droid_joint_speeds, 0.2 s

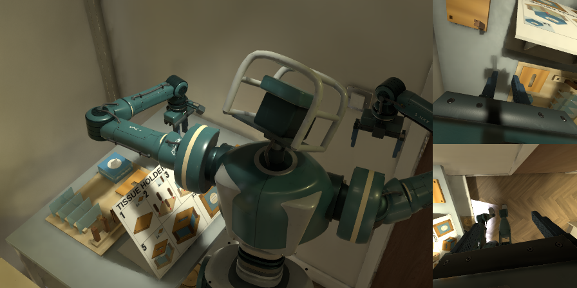R joints 114 56 -93 121 -70 97 -113, 361 -209 1132, 0 0 -100, 0 -100 0, 110. L joints 103 89 -111 112 88 -83 -79, 359 440 976, 0 0 -100, -98 21 0, 30. Torso joints 446. Base. Camera -733 -196 2117, 66 30 -69, 39 -92 -3

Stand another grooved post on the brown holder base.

[0.00, 0.00, 0.00, 0.00, 0.00, 0.00, 0.00, 0.00, -0.12, 0.69, 0.05, 0.08, -0.18, 0.02, -0.57, 0.72, 0.000, 0.000, 0.000, 0.00]
